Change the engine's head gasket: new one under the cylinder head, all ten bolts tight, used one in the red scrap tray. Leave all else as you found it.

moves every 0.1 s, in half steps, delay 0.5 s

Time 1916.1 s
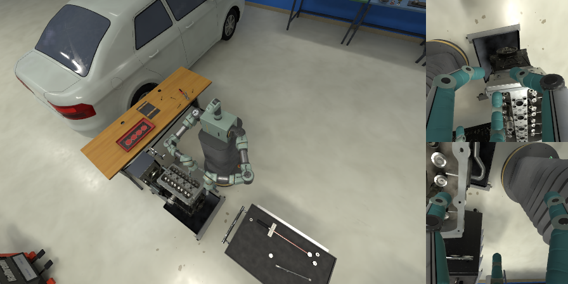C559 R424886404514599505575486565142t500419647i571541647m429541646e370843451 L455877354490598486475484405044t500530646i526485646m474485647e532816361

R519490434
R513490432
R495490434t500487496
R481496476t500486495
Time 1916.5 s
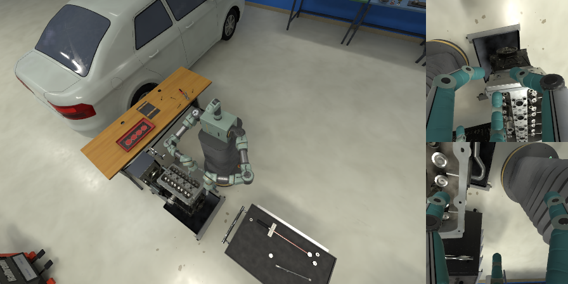C559 R424886403514599506575485565142t500418646i571541647m429541646e370843451 L455877354490598486475484405044t500530646i526485646m474485647e532816361

R479500528t500495498
R475502565t500501500
R475502573
R492506573t500505502
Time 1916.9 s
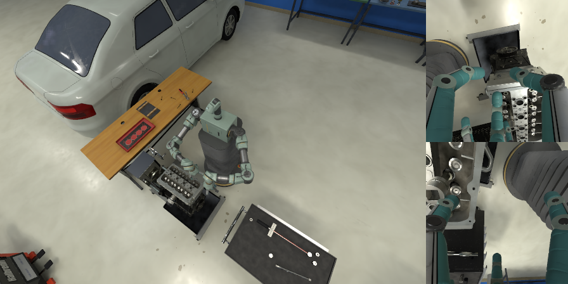C559 R428884390514599506575485564142t500424649i571541647m429541646e380841442 L456876354490598486475484405044t500530646i526485646m474485647e532816361

R509508567t500509504e477516529
R521504524t500508503e504510500
R517496472t500502501e528504475
R520490440t500499500e546496455
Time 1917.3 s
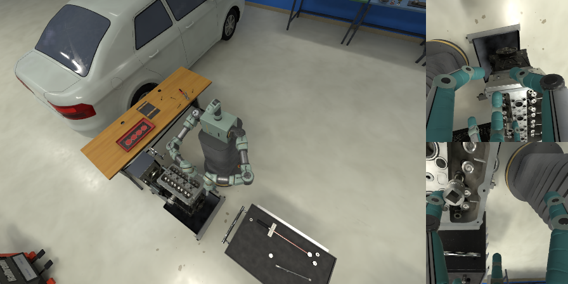C559 R424885391514599506575486565142t500414645i571541647m429541646e376841445 L455877353490599486475484405044t500530646i526485646m474485647e532816361

R519490436
R511488434t500493497
R495490436t500486495
R481496476t500485494
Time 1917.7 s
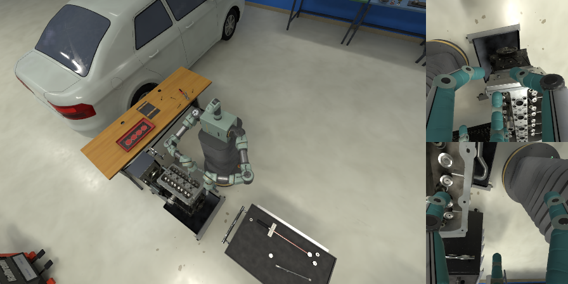C559 R424886402514599505575486565142t500419647i571541647m429541646e371843450 L455876354490598486475484405044t500530646i526485646m474485647e532816361

R479500528t500495498
R474502563t500501500
R475502573t500503501
R489506571t500505502
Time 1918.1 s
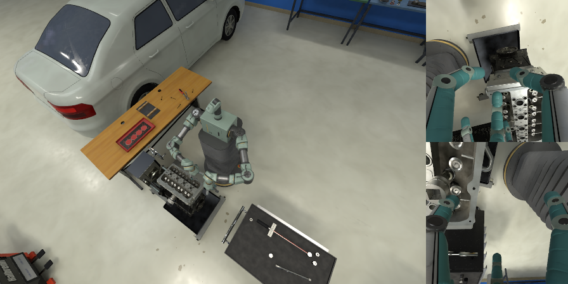C559 R428885392515599506575485564141t500428650i571541647m429541646e378842443 L455876354490598486475484405044t500530646i526485646m474485647e532816361

R507510566t500508504
R518504522t500507503e504512502
R517496472t500501501
R520490442t500499500
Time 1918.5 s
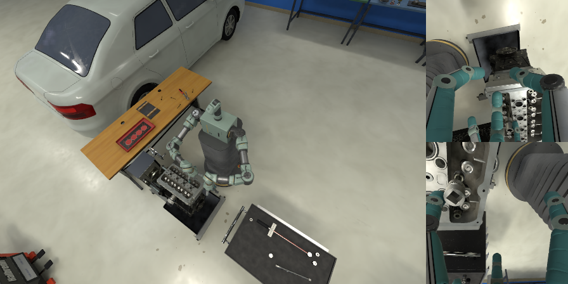C559 R424885393514599505575486565142t500412644i571541647m429541646e374842447 L455877354490599486475484405044t500530646i526485646m474485647e532816361

R519490436
R511488434t500494497
R497488434t500487495
R481496476t500486494
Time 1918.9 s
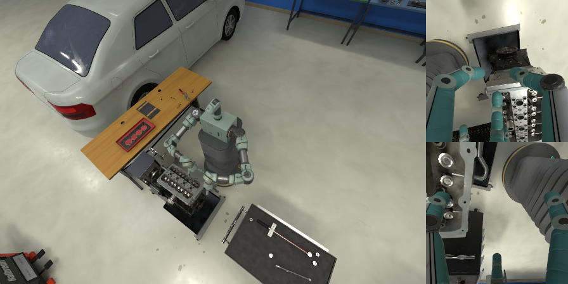C559 R424886402514599505575486565142t500419647i571541647m429541646e370843450 L455877354490598486475484405044t500530646i526485646m474485647e532816361

R481500528t500495498 L498498502500492502500
R475502565t500501500 L499494508505454508500
R475502573t500503501e456516543 L501494508507412513500
R489506571t500505502 L501494506512380517500
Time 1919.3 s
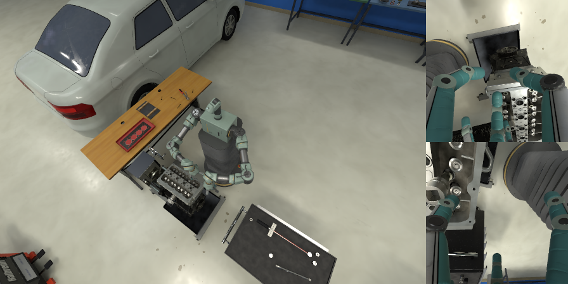C559 R428885392515599506575485564142t500428650i571541647m429541646e378842443 L455876354490598486475484405044t500530646i526485646m474485647e532816361

R509510567t500509504 L500496504514368519500
R519502524t500508504 L500496502514366519500
R517496474t500502501 L502498502514366519500
R520490440t500499500 L500498500514366519500
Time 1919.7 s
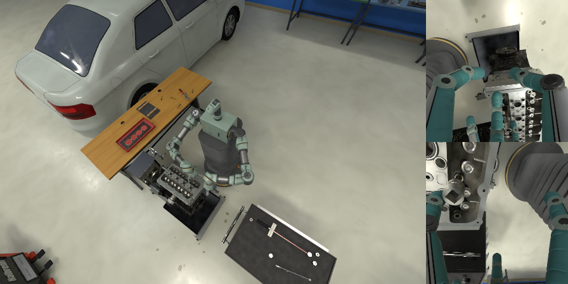C559 R424885393514599505575486565142t500411643i571541647m429541646e374842447 L455877354489598486488485402044t500530646i526485646m474485647e532814361

R521490435 L500498500514364521500
R511488432t500493497 L500498500514364521500
R495490434t500486495 L500500500516366520500
R481496476t500485495 L498500500516366518500
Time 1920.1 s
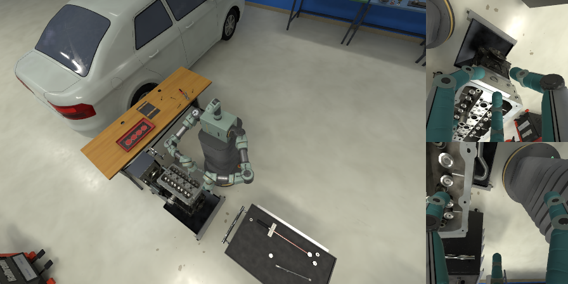C559 R424886402514599505575486565142t500419647i571541647m429541646e371844450 L455877354489598486554494416044t500530646i526485646m474485647e532811361

R479500528t500495498e480512520 L496496504516366518500
R475502565t500501500 L499494506514366519500
R475502573t500503501 L501492508512366519500
R489506571t500504502 L503496506514366519500
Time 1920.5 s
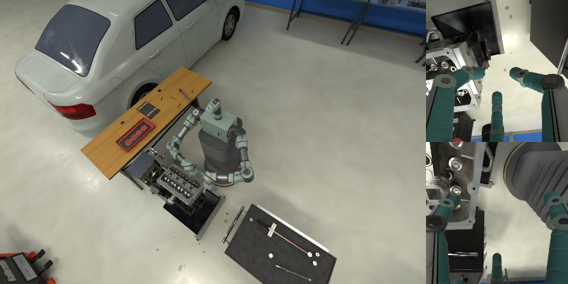C559 R428885390514599506575485564142t500424649i571541647m429541646e380841442 L456877354489598485599509491044t500530646i526485646m474485647e531806362

R507504572t500509504 L502496504514364519500
R512476559t500507503 L502498502514364521500
R498446542t500502501 L494498505512372519500
R458440537t500499500 L466500524509410513500
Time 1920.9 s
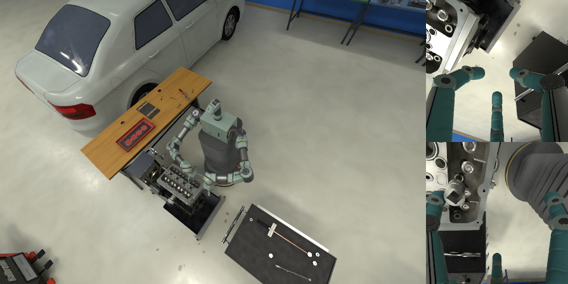C559 R424885391514599506575485565142t500414645i571541647m429541646e376842445 L455877353490599486580516557044t500530646i526485646m474485647e530802362

R420458541e447474554 L432500545
R389478550e438490577 L406500562
R379484553e440498585 L395500569
R379484553 L397500569
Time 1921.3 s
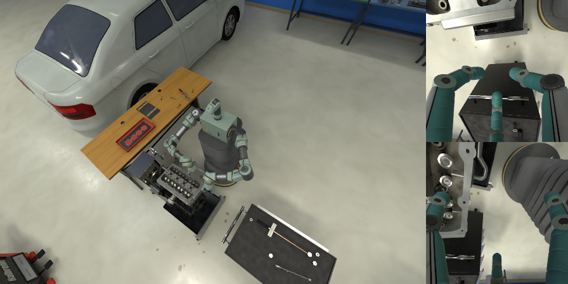C559 R424884404514599505575486565142t500420647i571541647m429541646e368840451 L455877354489598486501514599044t500530646i526485646m474485647e529796363

R385482550 L398500567
R386484548 L402502565
R386484548 L402504565
R384484548 L402502565
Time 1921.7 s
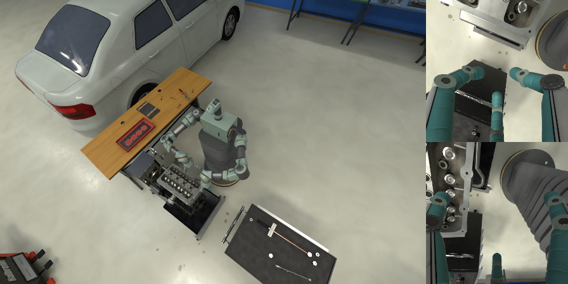C559 R413877410514599505575486564142t500418647i571541647m429541646e361836459 L447877359490598486472511595044t500530646i526485646m474485647e518794364

R390486546e475496571 L408502562
R423488534e486500544 L436500545
R464494518 L470498523
hold
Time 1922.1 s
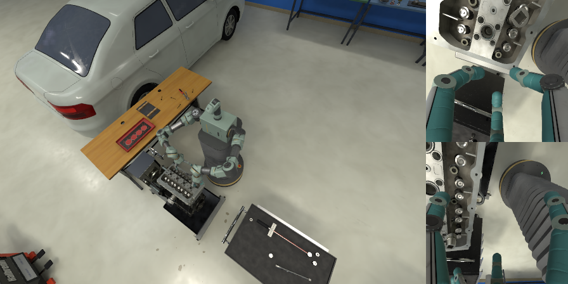C559 R392875418515599505575485565142t500418647i571541647m429541646e352834475 L428878371490598486472511595044t500530646i526485646m474485647e499792368

hold
hold
hold
hold
